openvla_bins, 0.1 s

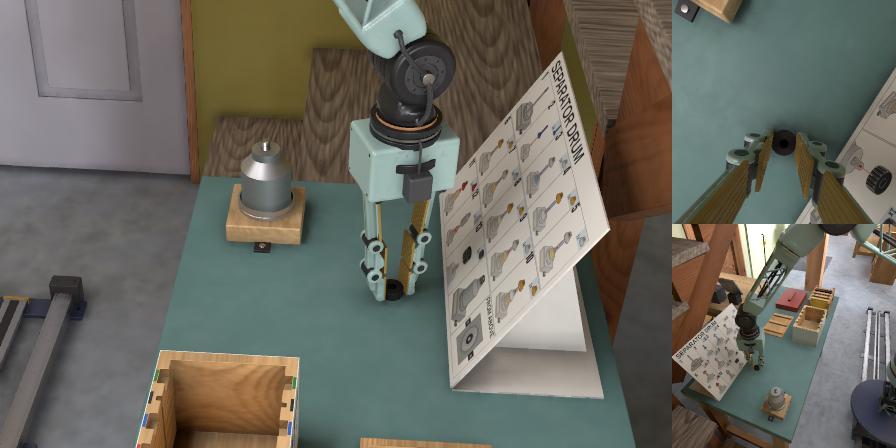R 78 74 1486, -3 80 60, 94 -17 29, 30. Camera 971, 3 -80 -60

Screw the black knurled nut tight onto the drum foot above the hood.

127 118 122 128 128 128 0
